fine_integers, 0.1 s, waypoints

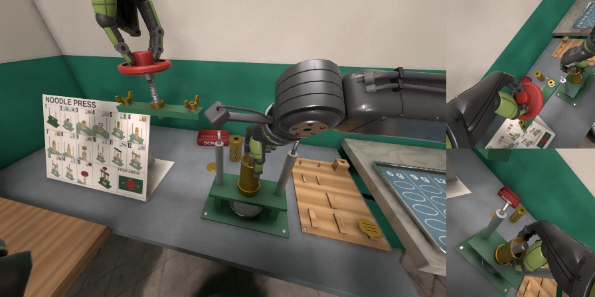R 391 -8 946, 0 1 -100, 98 21 0, 41, tips 15 11 124, 24 69 126, 7 66 126, -10 43 56, -22 42 51. L 393 214 1167, 1 -3 -100, -88 47 -2, 22, tips 15 -29 124, 24 -69 124, 6 -64 125, -10 -43 56, -22 -42 51. Base. Head 10 38. Camera 107 16 1206, 78 14 -62, 17 -98 0
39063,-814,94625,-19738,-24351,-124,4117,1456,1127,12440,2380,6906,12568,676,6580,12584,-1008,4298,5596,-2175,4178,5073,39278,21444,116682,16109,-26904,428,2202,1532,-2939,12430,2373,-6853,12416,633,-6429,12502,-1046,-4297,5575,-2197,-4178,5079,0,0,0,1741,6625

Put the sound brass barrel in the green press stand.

39027,-810,94707,-19656,-24475,-49,4807,1457,696,12452,2396,7337,12565,677,7003,12593,-1038,4239,5625,-2135,4179,5069,39268,21392,116827,16114,-26908,420,799,1642,-5122,11658,2166,-5962,12171,595,-5228,11939,-1069,-4330,5556,-2156,-4174,5075,-7,-11,2,1716,6629
